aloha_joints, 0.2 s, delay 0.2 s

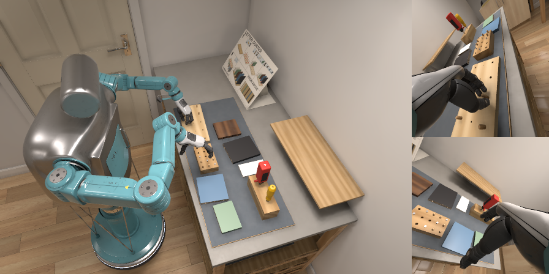R joints 104 16 -89 111 -119 94 -86, 462 1 257, 0 0 -100, 100 0 0, 96, tips 15 -12 123, 21 106 124, 4 106 125. L joints -12 51 15 117 70 -66 -28, 378 367 52, 0 0 -100, -79 61 0, 15, tips 15 -32 124, 24 -62 126, 7 -62 125. Torso joints 324. Base. Camera 529 -694 1219, -2 63 -78, 100 4 0
[-0.211, 0.884, 0.254, 2.040, 1.213, -1.151, -0.490, 0.15, 0.015, -0.032, 0.124, 0.024, -0.062, 0.126, 0.007, -0.062, 0.125, 1.822, 0.271, -1.548, 1.935, -2.068, 1.635, -1.500, 1.00, 0.015, -0.012, 0.123, 0.021, 0.106, 0.124, 0.004, 0.106, 0.125, 0.324, 0.000, 0.000, 0.000]

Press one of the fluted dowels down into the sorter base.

[-0.173, 0.911, 0.248, 2.063, 1.222, -1.180, -0.440, 0.16, 0.016, -0.032, 0.124, 0.024, -0.063, 0.126, 0.007, -0.062, 0.125, 1.822, 0.271, -1.548, 1.934, -2.068, 1.634, -1.500, 1.00, 0.015, -0.012, 0.123, 0.021, 0.106, 0.124, 0.004, 0.106, 0.125, 0.324, 0.000, 0.000, 0.000]
